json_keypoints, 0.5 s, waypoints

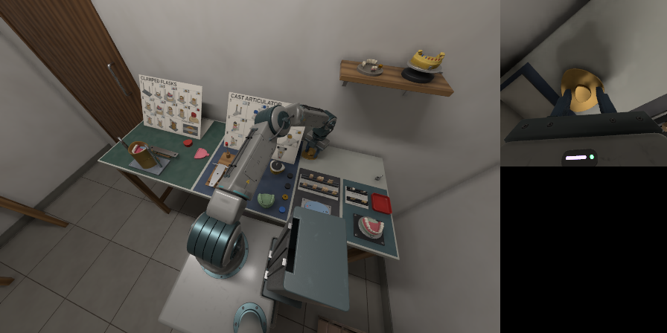R -210 -615 23, 0 1 -100, -85 52 0, 47. Base. Head -74 54. Camera -56 79 733, 17 -57 -80, -96 -28 0
{"arm": {"points": [-210.8, -615.5, 143.1, -181.9, -632.3, 23.2, -238.8, -597.4, 23.1]}, "base": [0.0, 0.0, 0.000], "head": [-1.283, 0.934]}

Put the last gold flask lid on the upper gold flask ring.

{"arm": {"points": [-210.8, -616.1, 142.9, -201.8, -620.7, 22.9, -218.9, -610.3, 22.9]}, "base": [0.1, 0.0, 0.000]}
